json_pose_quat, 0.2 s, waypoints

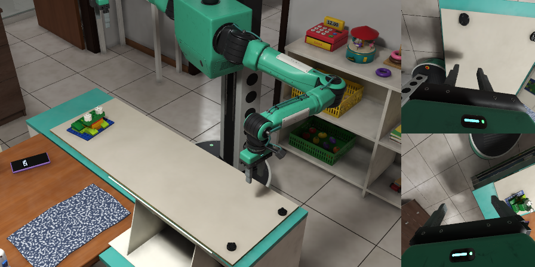R 404 -372 325, -1 0 -100, 0 100 0, 110. L 296 688 125, -1 -1 -100, 99 17 -1, 44. Base. Camera 1081 1679 1224, -40 -70 -59, -86 51 -1
{"right": {"position": [0.404, -0.372, 0.325], "rotation": [0.005, 0.000, -1.000, -0.001], "gripper": 0.110}, "left": {"position": [0.296, 0.688, 0.125], "rotation": [0.001, 0.644, 0.765, -0.005], "gripper": 0.044}, "base": [0.000, 0.000, 0.000]}

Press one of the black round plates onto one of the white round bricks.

{"left": {"position": [0.268, 0.744, 0.112], "rotation": [0.000, 0.651, 0.759, -0.002]}}
